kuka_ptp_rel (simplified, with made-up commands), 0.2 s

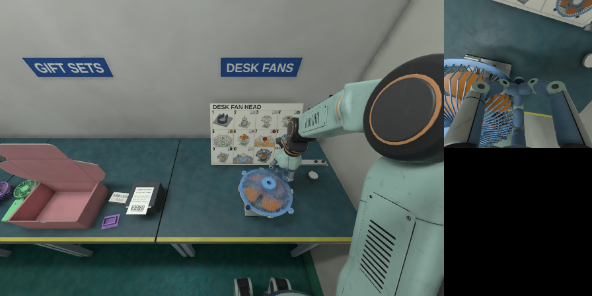R joints 5 21 111 1 40 101, 436 -41 121, 0 0 -100, -29 -96 0, 0, tips 0 -5 131, 5 4 132, -5 4 132. Torso joints 261. Base. Camera 53 209 708, 67 0 -74, 0 -100 0

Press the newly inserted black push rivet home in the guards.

PTP_REL {A1 -0.24, A2 -1.09, A3 0.51, A4 -0.03, A5 0.60, A6 0.27}
GRIP(21.5)
